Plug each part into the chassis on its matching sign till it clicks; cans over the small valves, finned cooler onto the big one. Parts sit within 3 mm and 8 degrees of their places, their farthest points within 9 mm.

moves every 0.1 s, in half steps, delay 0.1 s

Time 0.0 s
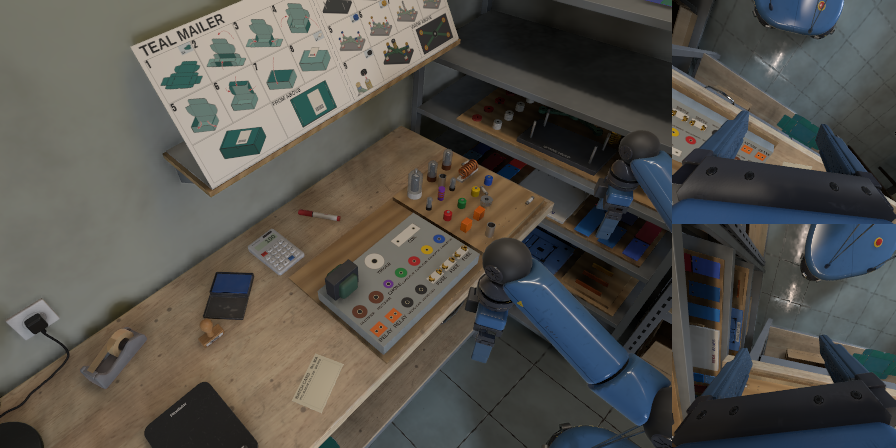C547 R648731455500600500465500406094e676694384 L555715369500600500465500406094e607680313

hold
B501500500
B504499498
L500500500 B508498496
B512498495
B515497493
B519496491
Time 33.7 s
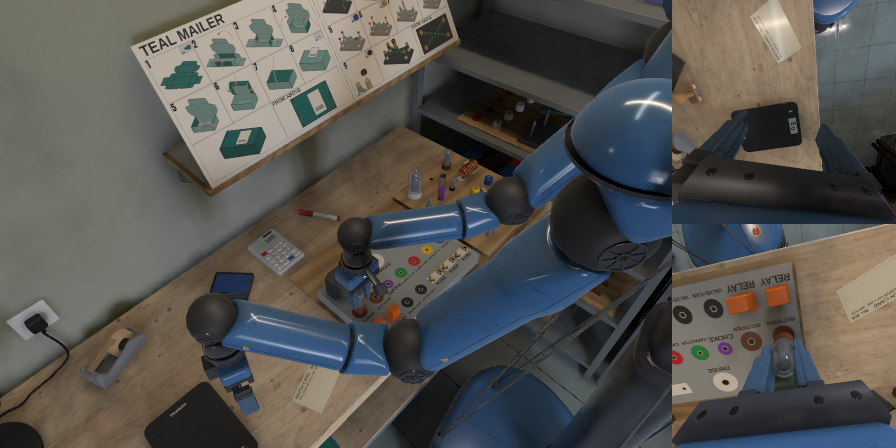C547 R494745411500600500429500430028e573675421 L440715345500600500541500409094e516680343

R500514500
R500514500
R500514500
R500516500
R500518500
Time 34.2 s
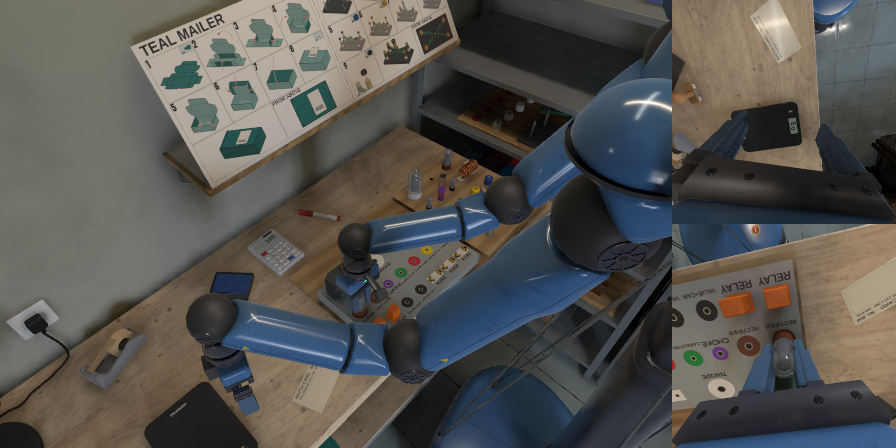C547 R494749411500600500429500430028e572674421 L440715345500600500541500409094e516680343

R502524500
R502530500 L498502500
R500534500
hold
hold
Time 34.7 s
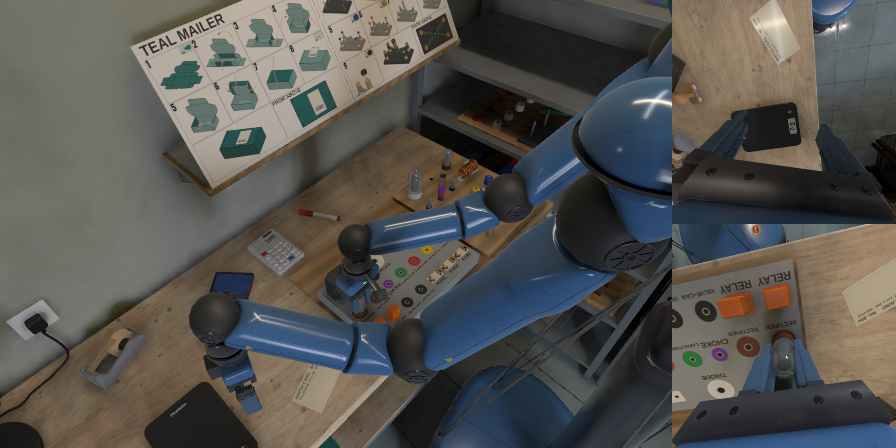C547 R494749411500600500429500430028e570673421 L441714345500600500541500409094e516680343

hold
R500518500500500500510
R500504500500500500512
R500502500
R500500500
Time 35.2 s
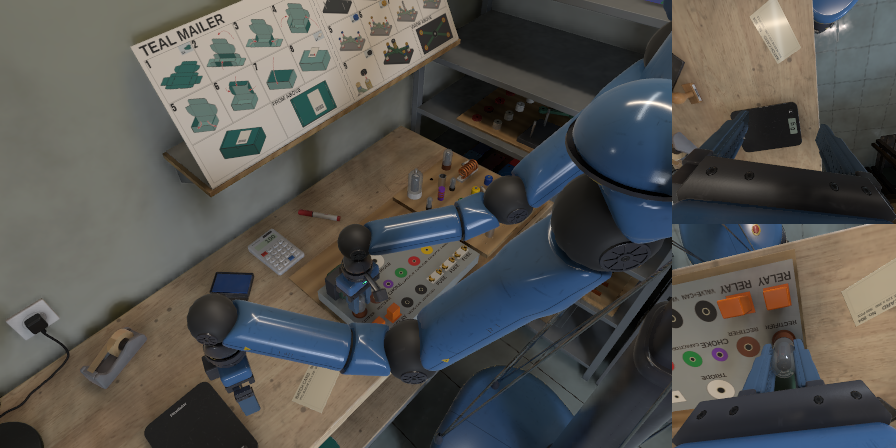C547 R494749411500600500429500430031e572675421 L439715345500600500541500409094e516680343

hold
R502496500
R502484500
R500470500
R500450500
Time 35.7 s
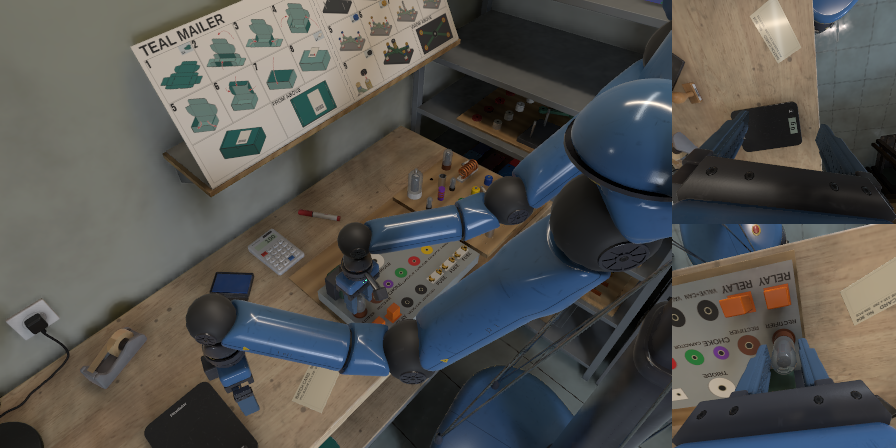C547 R494746411500600500429500430040e572675421 L440715345500600500541500409094e516680343

R502436502
R509444513
R518460528
R531476557
R543486586500500500506
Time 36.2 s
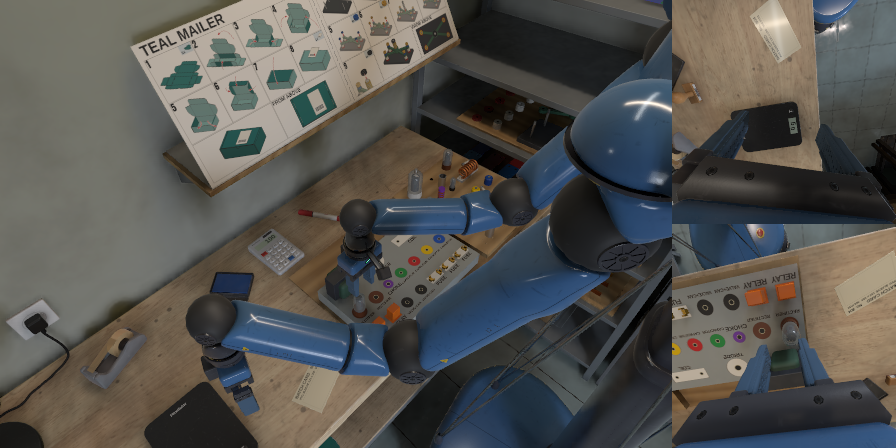C547 R498733417500600500429500430040e577679424 L440715345500600500541500409094e516680343

R552492601
R557496607
R559498609
R557500609
R557500607
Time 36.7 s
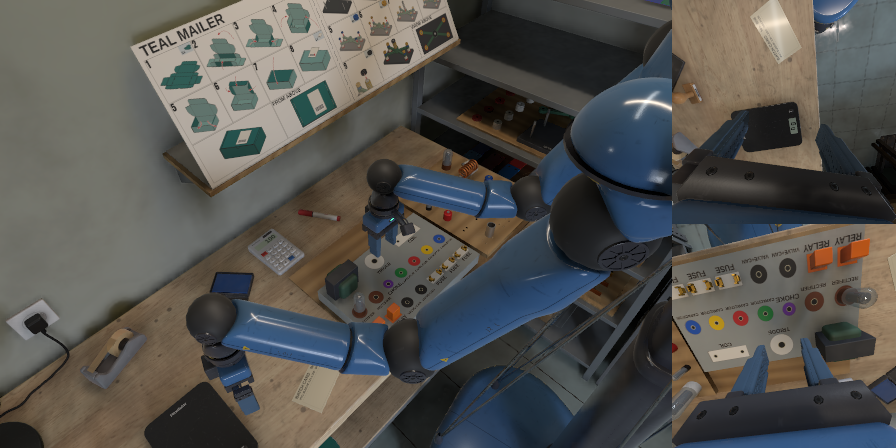C547 R513732447499600499429499430046e591686435 L440715345500600500541500409094e516680343

R557502607
R557504609
R557504609
R557504607
R557504609
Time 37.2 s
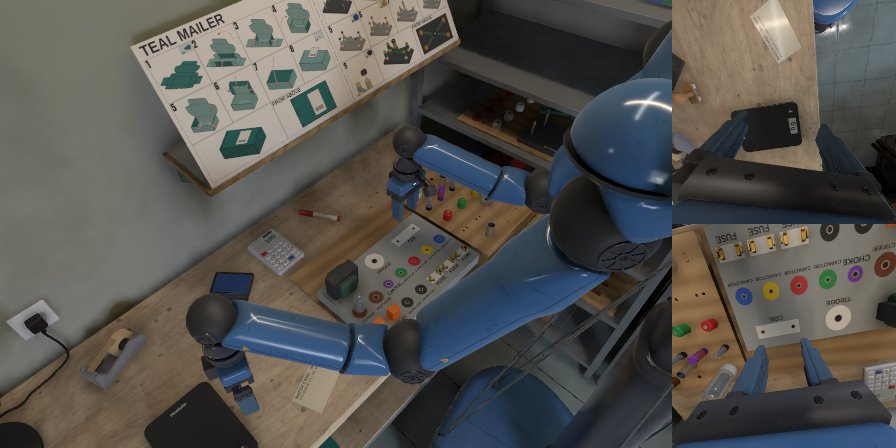C547 R529732477500600499429499430046e600689442 L440715345500600500541500409094e516680343

R557504609
R555506607
R555506607
R555506609
R557508609
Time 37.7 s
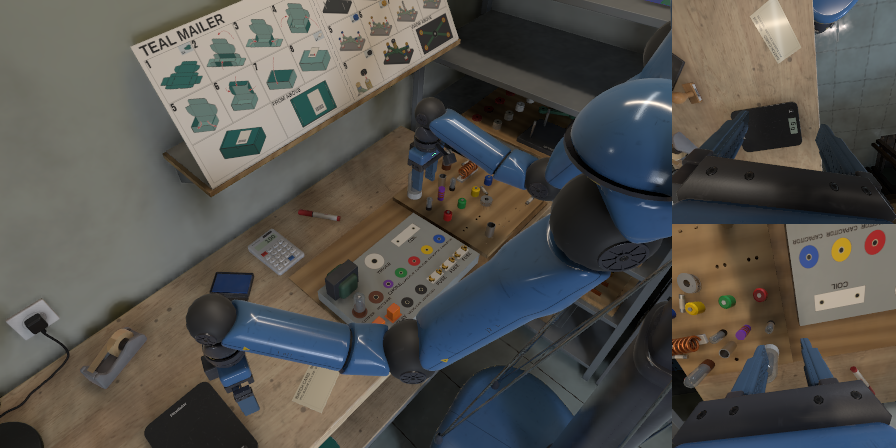C547 R545734507500600499429499430046e603687453 L440715345500600500541500409094e516680343

R557510609
R557510609
R555510607
R552512601
R548514592
